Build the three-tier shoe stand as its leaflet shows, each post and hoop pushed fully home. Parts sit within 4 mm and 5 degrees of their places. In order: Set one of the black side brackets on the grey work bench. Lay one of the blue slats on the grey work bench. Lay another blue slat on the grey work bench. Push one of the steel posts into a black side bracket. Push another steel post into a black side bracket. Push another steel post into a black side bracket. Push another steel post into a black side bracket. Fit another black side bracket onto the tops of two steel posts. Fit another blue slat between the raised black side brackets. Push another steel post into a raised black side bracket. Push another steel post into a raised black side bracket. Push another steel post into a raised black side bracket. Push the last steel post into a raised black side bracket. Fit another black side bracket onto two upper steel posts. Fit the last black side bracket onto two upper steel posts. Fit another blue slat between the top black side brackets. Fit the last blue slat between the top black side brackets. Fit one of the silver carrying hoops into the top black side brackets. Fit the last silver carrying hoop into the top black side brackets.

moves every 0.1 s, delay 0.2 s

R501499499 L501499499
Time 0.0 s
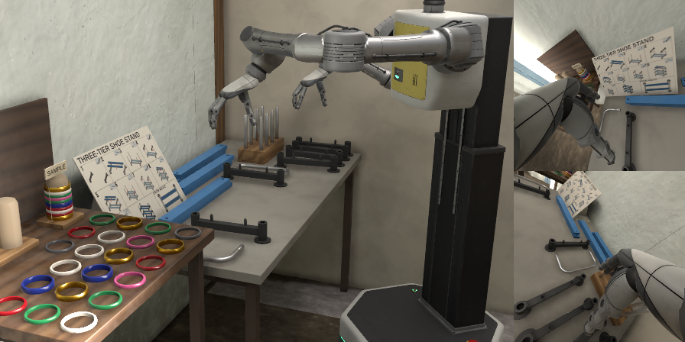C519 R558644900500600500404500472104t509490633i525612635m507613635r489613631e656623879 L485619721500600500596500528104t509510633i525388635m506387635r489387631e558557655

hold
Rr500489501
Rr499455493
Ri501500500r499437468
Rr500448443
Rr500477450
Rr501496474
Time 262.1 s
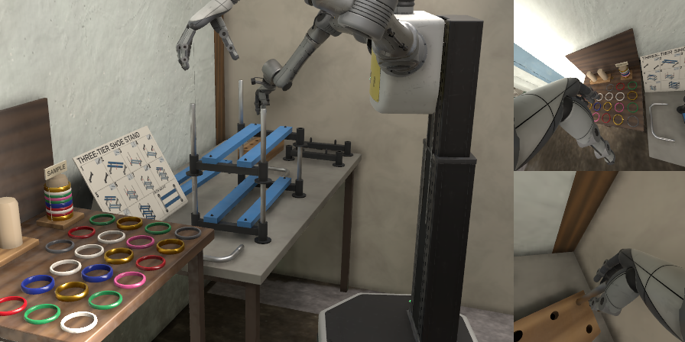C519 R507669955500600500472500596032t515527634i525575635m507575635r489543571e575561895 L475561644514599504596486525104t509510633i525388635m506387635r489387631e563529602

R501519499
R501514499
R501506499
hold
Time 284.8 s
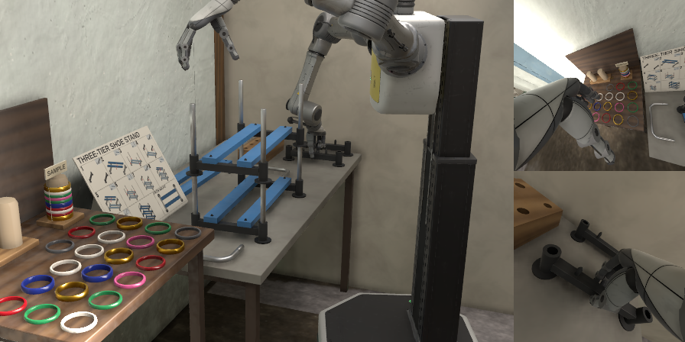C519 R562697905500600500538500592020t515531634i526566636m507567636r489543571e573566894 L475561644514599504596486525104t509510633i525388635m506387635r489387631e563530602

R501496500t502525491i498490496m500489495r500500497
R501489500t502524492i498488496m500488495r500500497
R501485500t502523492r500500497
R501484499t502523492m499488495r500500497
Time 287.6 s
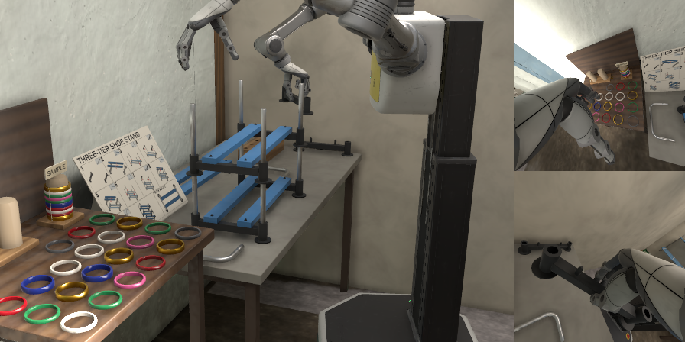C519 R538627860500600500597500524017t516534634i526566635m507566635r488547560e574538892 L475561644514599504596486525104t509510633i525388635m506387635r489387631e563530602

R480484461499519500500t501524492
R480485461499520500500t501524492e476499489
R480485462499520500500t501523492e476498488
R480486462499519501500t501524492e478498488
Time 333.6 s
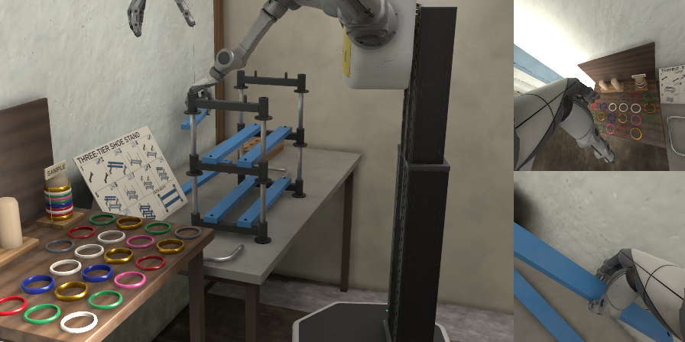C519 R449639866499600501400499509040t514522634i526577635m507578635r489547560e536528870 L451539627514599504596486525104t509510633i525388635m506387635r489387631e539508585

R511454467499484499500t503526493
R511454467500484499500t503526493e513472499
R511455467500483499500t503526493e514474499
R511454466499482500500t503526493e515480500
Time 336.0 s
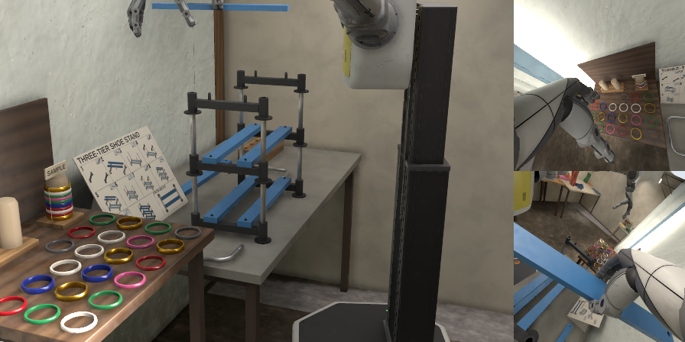C519 R473539795500600500483500402040t514522634i526577635m507578635r489547560e547494865 L451540626514599504596486525104t509510633i525388635m506387635r489387631e539508585

Rt503526493
R502498499t503526493
R505484492500494500500t503526493
R508466483500486501500t503526493
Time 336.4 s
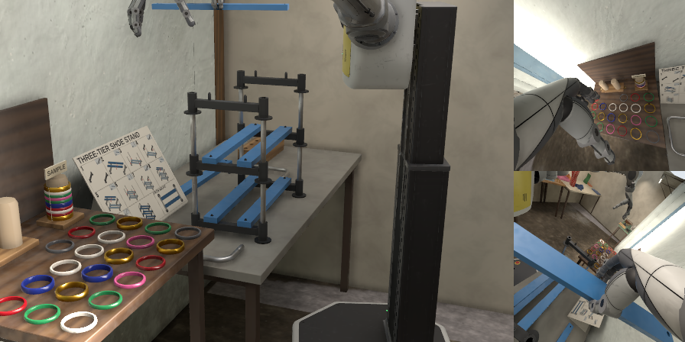C519 R472538795500600500482500402040t514522634i526577635m507578635r489547560e546494865 L451539626514599504596486525104t509510633i525388635m506387635r489387631e539508585

R509456477500481501500t503526493
R510454476500480500500t503526493
R510453477500481499500t503526493
R510452479500481499500t503526493e479481474
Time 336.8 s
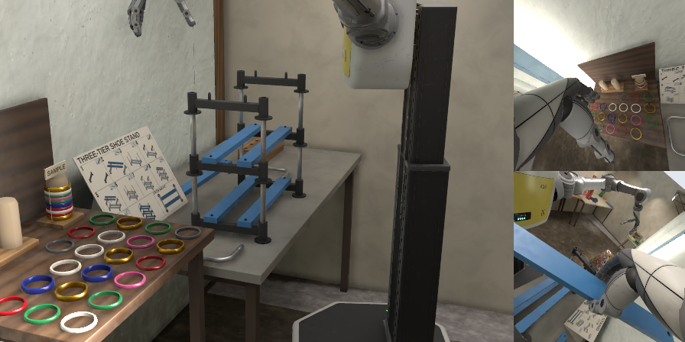C519 R476522787499600500507500400040t514522634i526577635m507578635r489547560e540488859 L451539626514599504596486525104t509510633i525388635m506387635r489387631e539508585

R511452480500481500500t503526493e480480471
R512453480500481500500t503526493e480481470
R514473476500481500500t503526493
R515499472500481500500t504526493
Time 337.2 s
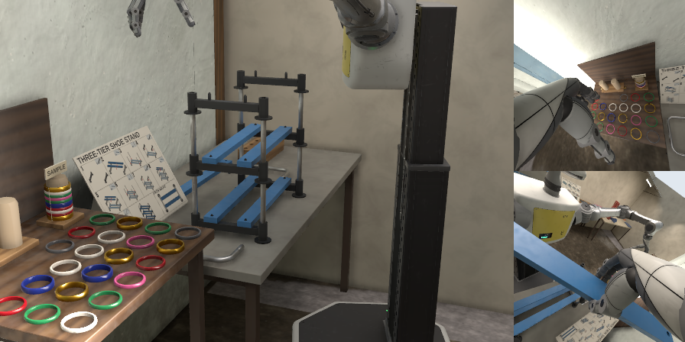C519 R480502778500600499534499406040t514522634i526577635m507578635r489547560e533480848 L451539626514599504596486525104t509510633i525388635m506387635r489387631e539508585

R511526478500482500500t504526493i498485497
R507543487500482500500t504526493
R505552494500483499500t504526494
R504554497500483499500t504526493e483519499
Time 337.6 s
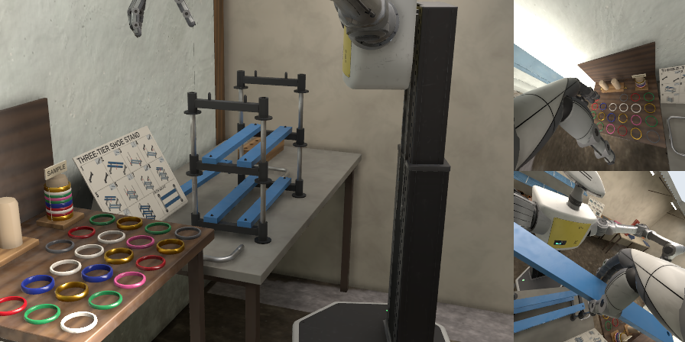C519 R484510768500600500559500419040t514522634i526577636m507578635r489547560e526482843 L451540626514599504596486525104t509510633i525388635m506387635r489387631e539508585

R504553497500484500500t504526493e483518498
R504553497500484500500t504527493e482520498
R504553498499485500500t504526493e482521497
R503553498499486500500
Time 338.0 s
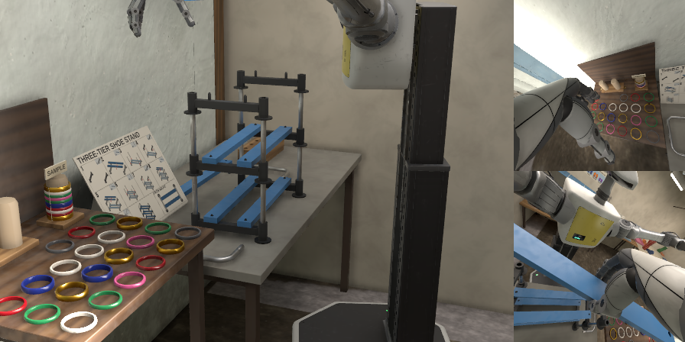C519 R485534766500600500577500436040t514522634i526577636m507578635r489547560e519490843 L451539626514599504596486525104t509510633i525388635m506387635r489387631e539508585

R502552500500487500500
R502553500500487500500
R502553500500488500500
R502551500500489501500
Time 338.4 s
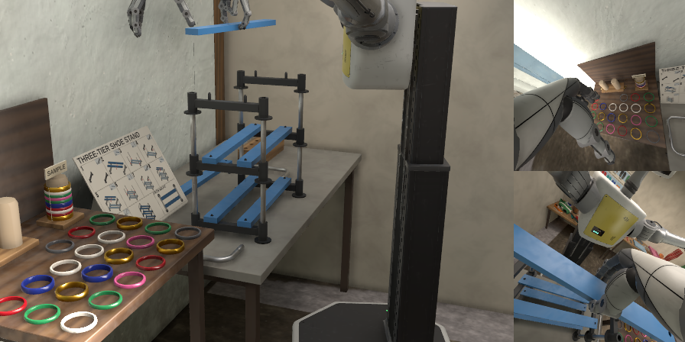C519 R486561765501600500589499455040t514522634i526577636m507578635r489547560e511500842 L451539626514599504596486525104t509510633i525388635m506387635r489387631e539508585

R502545501500491501500
R502539501500493500500e488518493
R502532501500495500500e491514495
R502525501500497501500e492513495
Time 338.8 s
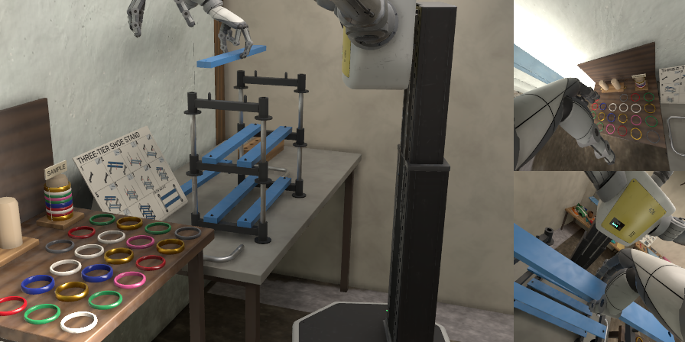C519 R486578765501600500594499465040t514522634i526577636m507578635r489547560e505510839 L451540626514599504596486525104t509510633i525388635m506387635r489387631e539508585

R501516501499498501500e495509497
R501506501
hold
hold
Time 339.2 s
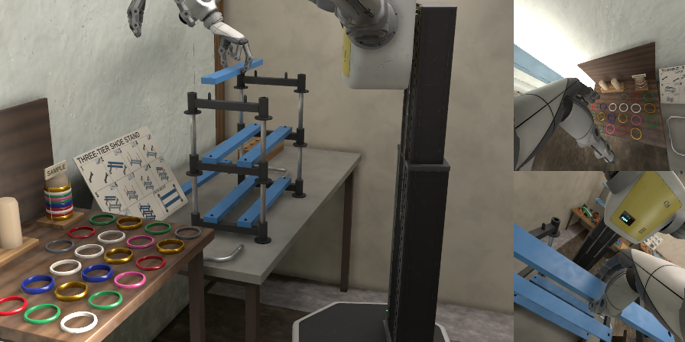C519 R486586765500600499595499469040t514522634i526577636m507578635r489547560e504513838 L451540626514599504596486525104t509510633i525388635m506387635r489387631e539508585

hold
hold
R502500502
R502500503
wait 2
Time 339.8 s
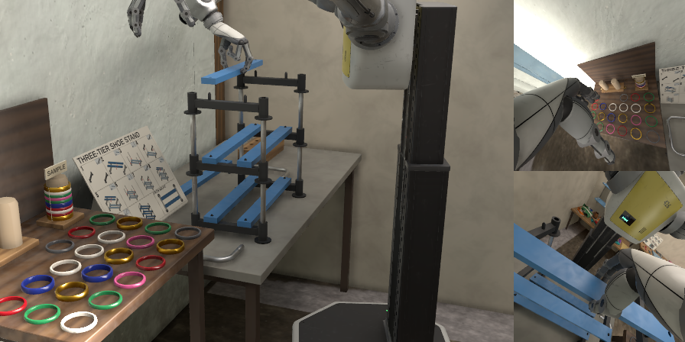C519 R486586765500600499595500469040t514522634i526577636m507578635r489547560e504513839 L451540626514599504596486525104t509510633i525388635m506387635r489387631e539508585

hold
R501503500501500500500
R500507500501500499500
R500508500501501499500
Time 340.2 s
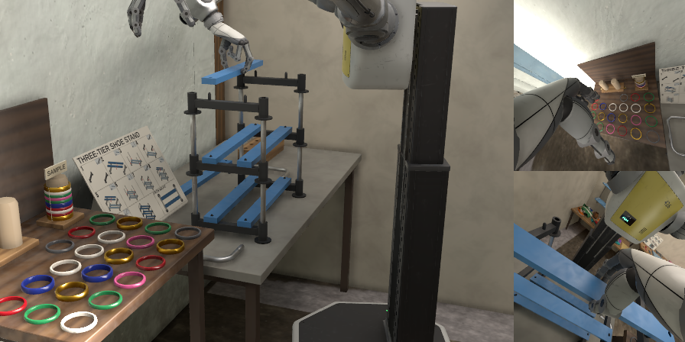C519 R486587765500600500595500469040t514522634i526577636m507578635r489547560e504513838 L451539626514599504596486525104t509510633i525388635m506387635r489387631e539508585

R500506501
R501504501
R502502501500500500500
hold
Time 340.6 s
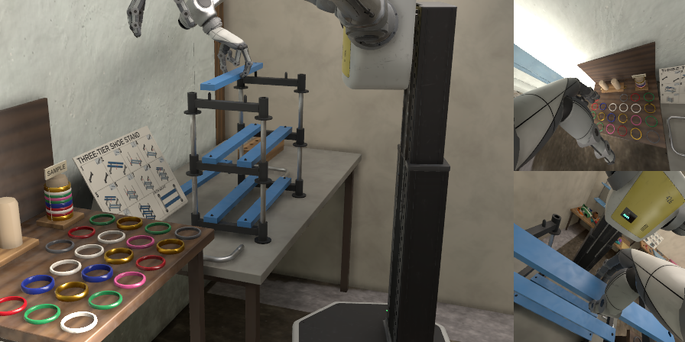C519 R485590765501600501595499468040t514522634i526577636m507578635r489547560e503515837 L451540626514599504596486525104t509510633i525388635m506387635r489387631e539508585

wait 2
R501499500
R501500500
R501502501
R501504501
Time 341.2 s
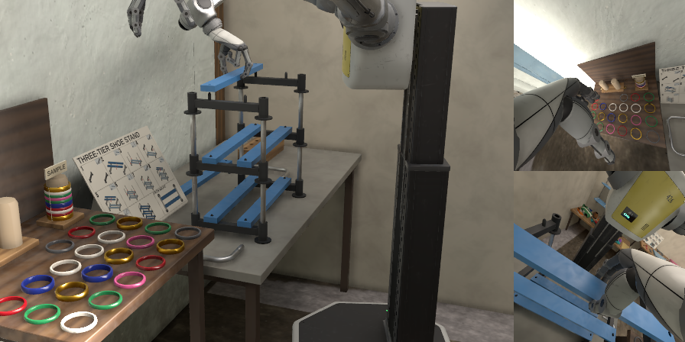C519 R485590765501600501595499468040t514522634i526577636m507578635r489547560e502515837 L451539626514599504596486525104t509510633i525388635m506387635r489387631e539508585

R501506501
R501507501
R502508501
R502508501
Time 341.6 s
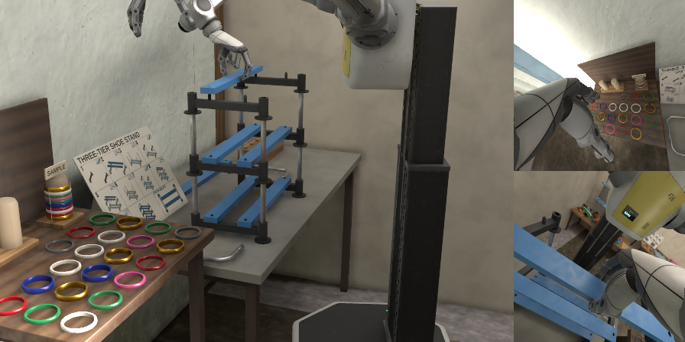C519 R485593765502600501595499468040t514522634i526577636m507578635r489547560e502517837 L451539626514599504596486525104t509510633i525388635m506387635r489387631e539508585

R501508501
R501507501
hold
hold
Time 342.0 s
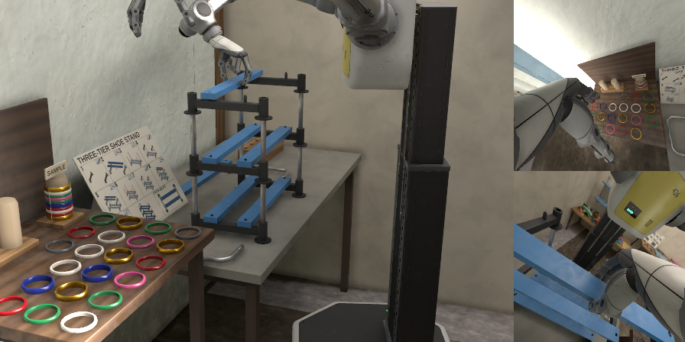C519 R485597765502600501595499468040t514522634i526577636m507578635r489547560e501519837 L451539626514599504596486525104t509510633i525388635m506387635r489387631e539508585

R501500501
hold
Rt503520495i498489497m499491497
Rt501507499i499496499m500497499
Rt500499500i500501500m500501500
hold
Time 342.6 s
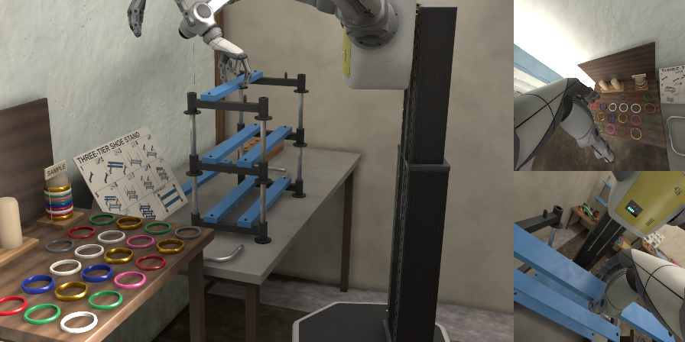C519 R485597765501600501595499468041t514521634i525578636m507578635r489547560e501519837 L451540626514599504596486525104t509510633i525388635m506387635r489387631e539508585

Ri500501500m500501500
Rt500499500i500501500m500501500
Rt500498500i500503500m500503500
R502500502t499494500i500507500m500506500r500499503
Rt499493500i500508500m500508500r500499506
Rt499495500r500499506
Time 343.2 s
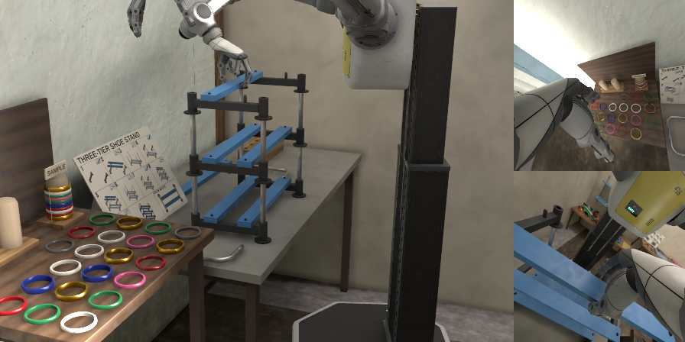C519 R485597765501600501595499468049t513518634i526583636m507583635r489546561e501519837 L451540626514599504596486525104t509510633i525388635m506387635r489387631e539508585

Rt500498500r500499506
Rr500498505
Rt500501500
Rr500499502
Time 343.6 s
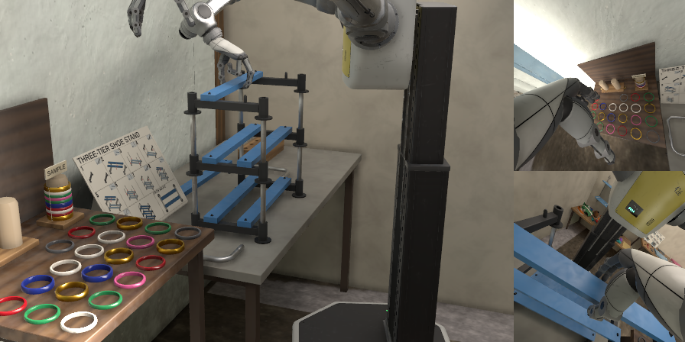C519 R485597765501600501595499468060t512513634i526588636m507588635r489544569e501519837 L451539626514599504596486525104t509510633i525388635m506387635r489387631e539508585

hold
hold
R501488501
R501478501
R501475500
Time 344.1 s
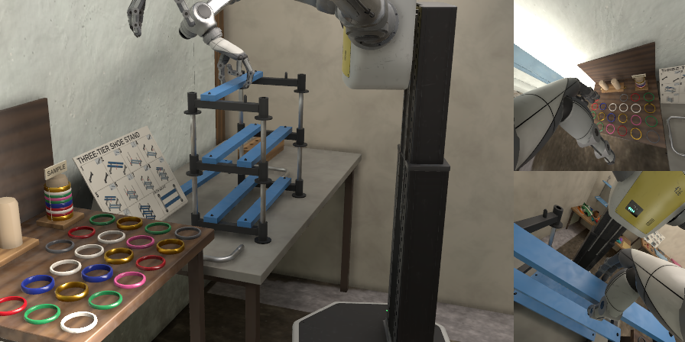C519 R485596765501600501595499468059t513514634i526588636m507589635r489543571e501519837 L451540626514599504596486525104t509510633i525388635m506387635r489387631e539508585

R502480501
R502488501
hold
hold
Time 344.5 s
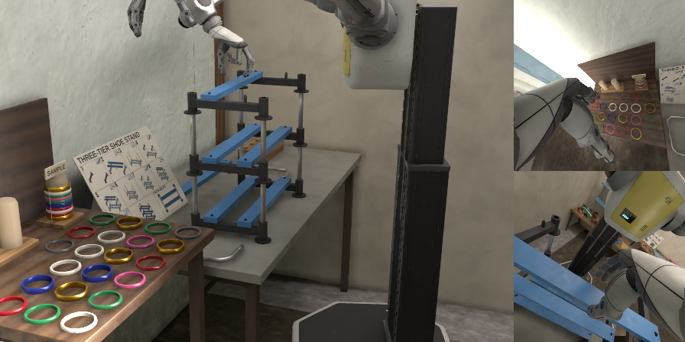C519 R485587765501600501595499468059t513514634i526588636m507589635r489543571e503514838 L451539626514599504596486525104t509510633i525388635m506387635r489387631e539508585

hold
B500499500
B498491500
B493477500
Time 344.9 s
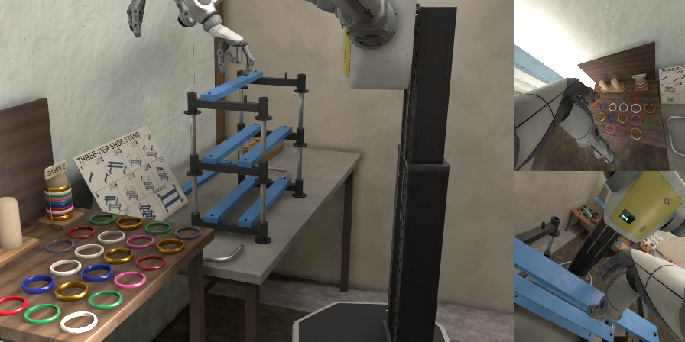C519 R485587765501600501595499468059t513514634i526588636m507589635r489543571e503514838 L451540626514599504596486525104t509510633i525388635m506387635r489387631e539508585

B489463500
R504499508 B487455500
B487455500
B490464500
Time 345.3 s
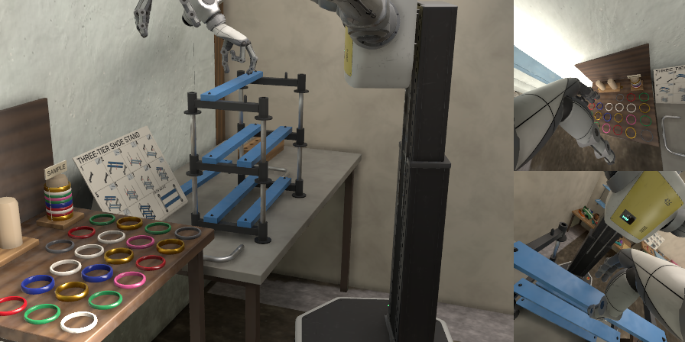C519 R490587779501600501595499468059t513514634i526588636m507589635r489543571e508514852 L456539640514599504596486525104t509510633i525388635m506387635r489387631e544508599

B494479500
hold
hold
hold
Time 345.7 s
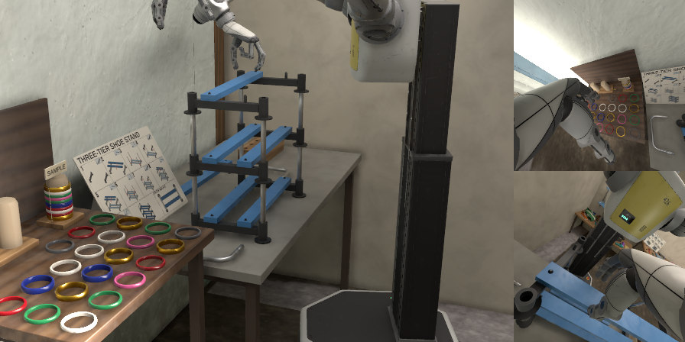C519 R494588789502600500595499468059t513514634i526588636m507589635r489543571e511515861 L459539650514599503596486525104t509510633i525388635m506387635r489387631e548508609

hold
hold
hold
hold
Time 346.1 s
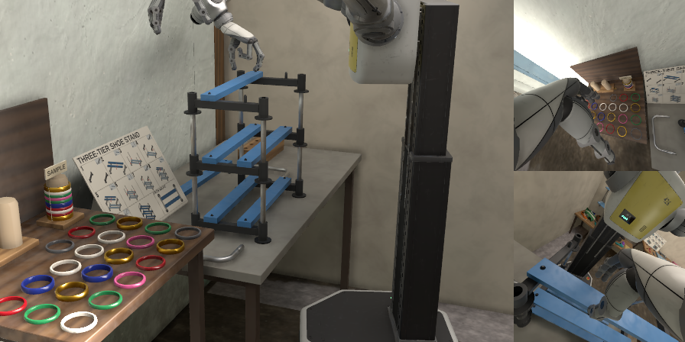C519 R494587788501600501595499468059t513514634i526588636m507589635r489543571e511514861 L459539649514599504596486525104t509510633i525388635m506387635r489387631e548508608

hold
hold
hold
R500491506500496500500t500498500i500502500m500501500
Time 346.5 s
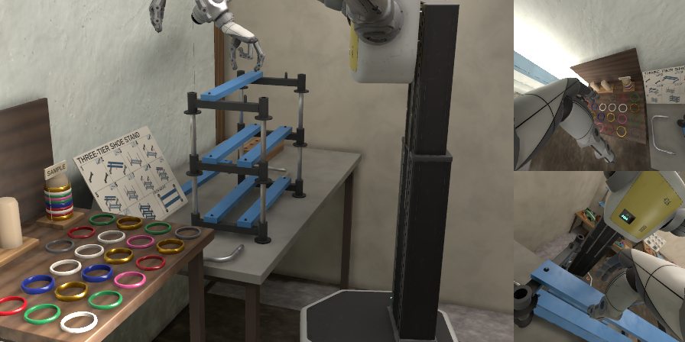C519 R493587788502600501595499468059t513514634i526588636m507589635r489543571e511514861 L459540649514599504596486525104t509510633i525388635m506387635r489387631e548508608

R497483512500491500500
R491484519500486500500i500501500
R487491525500483500500
R485497527500481500500
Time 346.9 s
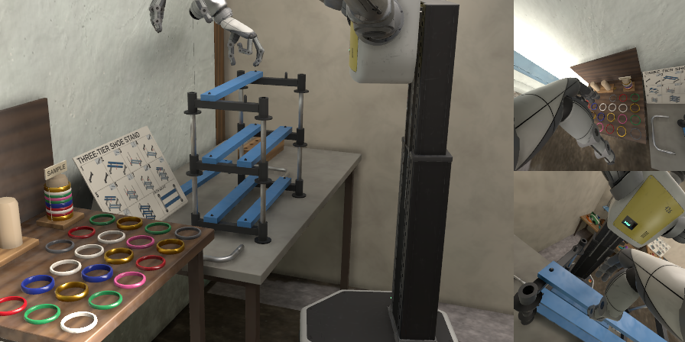C519 R491582793501600501598499480062t512512634i526590636m507589635r489543571e511512860 L459539650514599504596486525104t509510633i525388635m506387635r489387631e548508608

R486500527500481500500
R487503526501481500500
R488504525501480500500
R489504523501480501500
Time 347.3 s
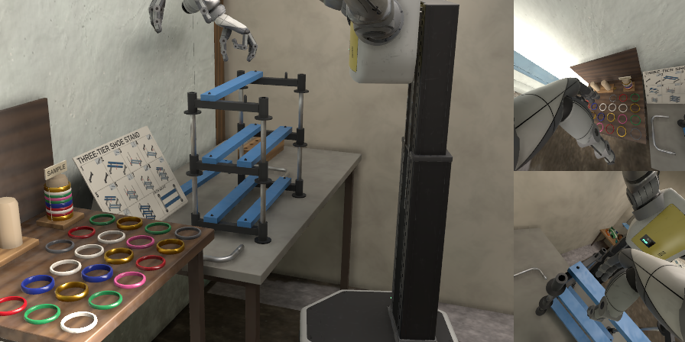C519 R484582805502600500599498511062t512512634i526590636m507589635r489543571e511513860 L459540650514599504596486525104t509510633i525388635m506387635r489387631e548508608

R489504522501480501500e497493492
R489503521501480500500e498485489
R489502520501481500500e498484488
R489503519500481501500e499486490
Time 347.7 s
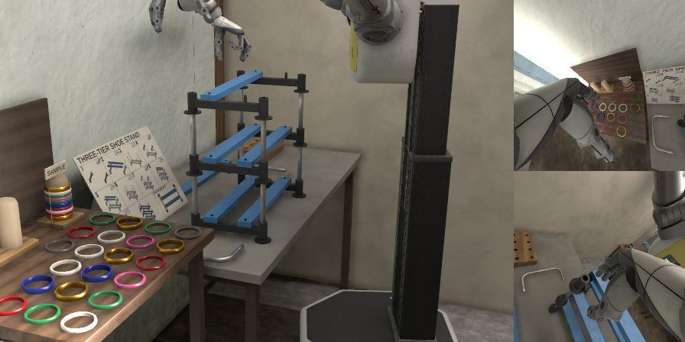C519 R479584813501600501593498536062t512512634i526590636m507589635r489543571e511510858 L459539650514599504596486525104t509510633i525388635m506387635r489387631e548508608

R488503519500480501500e499490492
R488502519501480500500e499489491
R489501519501481500500e499489491
R489501517500481501500e500492495
